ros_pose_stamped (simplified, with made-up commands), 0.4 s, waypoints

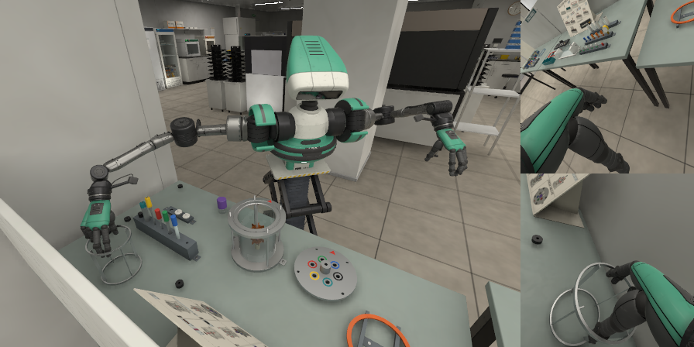R 323 -768 131, 9 -1 -100, 100 0 9, 91, tips 12 -5 125, 24 104 125, 6 99 127, -10 40 66, -22 39 60. L 340 440 263, 0 0 -100, -100 0 0, 96, tips 15 12 123, 21 -106 124, 4 -106 125, -13 -107 122, -28 -104 102. Base. Camera 963 -412 703, -84 19 -51, 22 97 -1
right_pose: {position: {x: 0.3227, y: -0.7677, z: 0.1305}, orientation: {x: 0.706, y: 0.707, z: 0.030, w: 0.035}}
right_gripper: {position: 0.0914}
right_thumb: {thumb_x: 0.0124, thumb_y: -0.0050, thumb_z: 0.1246}
right_index: {index_x: 0.0238, index_y: 0.1041, index_z: 0.1249}
right_middle: {middle_x: 0.0059, middle_y: 0.0986, middle_z: 0.1267}
right_ring: {ring_x: -0.0100, ring_y: 0.0401, ring_z: 0.0662}
right_little: {little_x: -0.0215, little_y: 0.0390, little_z: 0.0602}
left_pose: {position: {x: 0.3396, y: 0.4400, z: 0.2633}, orientation: {x: 0.706, y: -0.708, z: 0.001, w: 0.002}}
left_gripper: {position: 0.0960}
left_thumb: {thumb_x: 0.0151, thumb_y: 0.0121, thumb_z: 0.1231}
left_index: {index_x: 0.0211, index_y: -0.1057, index_z: 0.1242}
left_middle: {middle_x: 0.0040, middle_y: -0.1063, middle_z: 0.1253}
left_ring: {ring_x: -0.0125, ring_y: -0.1069, ring_z: 0.1216}
left_little: {little_x: -0.0282, little_y: -0.1044, little_z: 0.1022}
base: {forward: 0.0000, left: 0.0000, turn_left: 0.000}

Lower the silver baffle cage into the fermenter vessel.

right_pose: {position: {x: 0.3233, y: -0.7659, z: 0.1449}, orientation: {x: 0.700, y: 0.713, z: 0.031, w: 0.035}}
right_gripper: {position: 0.0960}
right_thumb: {thumb_x: 0.0153, thumb_y: -0.0331, thumb_z: 0.1119}
right_index: {index_x: 0.0237, index_y: 0.1043, index_z: 0.1250}
right_middle: {middle_x: 0.0048, middle_y: 0.1331, middle_z: 0.1135}
right_ring: {ring_x: -0.0100, ring_y: 0.0401, ring_z: 0.0663}
right_little: {little_x: -0.0214, little_y: 0.0390, little_z: 0.0602}
left_pose: {position: {x: 0.3396, y: 0.4403, z: 0.2632}, orientation: {x: 0.706, y: -0.708, z: 0.001, w: 0.002}}
left_thumb: {thumb_x: 0.0150, thumb_y: 0.0120, thumb_z: 0.1231}
left_middle: {middle_x: 0.0040, middle_y: -0.1062, middle_z: 0.1253}
left_ring: {ring_x: -0.0126, ring_y: -0.1069, ring_z: 0.1215}
